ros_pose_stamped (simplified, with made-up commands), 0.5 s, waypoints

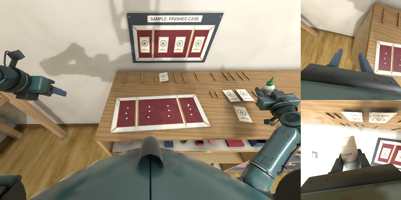R 503 -542 123, 96 -25 -13, 19 92 -34, 40. L 422 375 175, 51 1 -86, 1 -100 -1, 50. Base. Head 0 48. Camera 108 0 485, 67 0 -74, 0 -100 0
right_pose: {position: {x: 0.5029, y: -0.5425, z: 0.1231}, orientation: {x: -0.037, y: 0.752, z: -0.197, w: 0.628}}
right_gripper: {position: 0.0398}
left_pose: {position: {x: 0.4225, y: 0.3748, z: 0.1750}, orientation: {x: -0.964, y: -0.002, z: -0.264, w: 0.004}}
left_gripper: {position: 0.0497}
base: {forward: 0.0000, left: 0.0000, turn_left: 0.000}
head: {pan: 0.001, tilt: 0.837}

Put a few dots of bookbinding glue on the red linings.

right_pose: {position: {x: 0.4880, y: -0.6378, z: 0.0896}, orientation: {x: 0.175, y: 0.716, z: -0.129, w: 0.663}}
right_gripper: {position: 0.0300}
left_pose: {position: {x: 0.4224, y: 0.3749, z: 0.1749}, orientation: {x: -0.964, y: -0.002, z: -0.264, w: 0.004}}
base: {forward: 0.0000, left: 0.0002, turn_left: 0.000}
head: {pan: -0.001, tilt: 0.837}
